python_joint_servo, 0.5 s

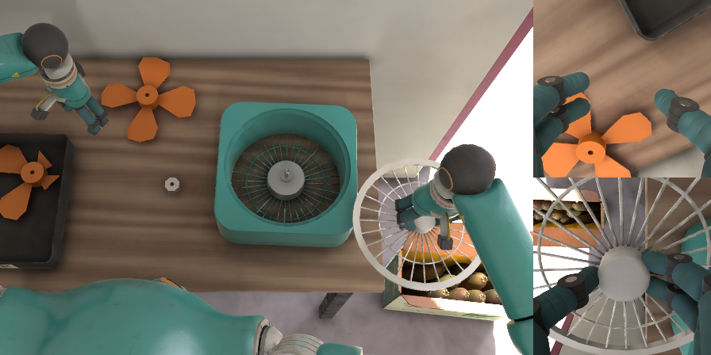R joints -42 97 82 118 -74 97 113, 340 -443 170, 0 -1 -100, -10 99 -1, 31, tips 0 -25 145, 12 23 146, -12 25 146. L joints 116 73 -82 106 -79 88 120, 497 219 105, -4 4 -100, 47 88 2, 52, tips 0 35 145, 12 -34 147, -12 -34 147. Torso joints 377. Base. Camera 22 -200 1156, 35 4 -94, 12 -99 0
right.servo_j([-0.739, 1.692, 1.424, 2.061, -1.285, 1.684, 1.967])
right.gripper.move(0.031)
right.move_thumb(0.000, -0.025, 0.145)
right.move_index(0.012, 0.023, 0.146)
right.move_middle(-0.012, 0.025, 0.146)
left.servo_j([2.020, 1.281, -1.424, 1.858, -1.381, 1.531, 2.102])
left.gripper.move(0.052)
left.move_thumb(0.000, 0.035, 0.145)
left.move_index(0.012, -0.034, 0.147)
left.move_middle(-0.012, -0.034, 0.147)
torso.move(0.377)
base.move(0.000, 0.000, 0.000)

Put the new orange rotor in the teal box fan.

right.gripper.move(0.017)
right.move_thumb(0.000, 0.006, 0.132)
right.move_index(0.012, -0.003, 0.135)
right.move_middle(-0.012, -0.004, 0.133)
left.servo_j([2.037, 0.958, -1.424, 1.467, -1.421, 1.520, 2.155])
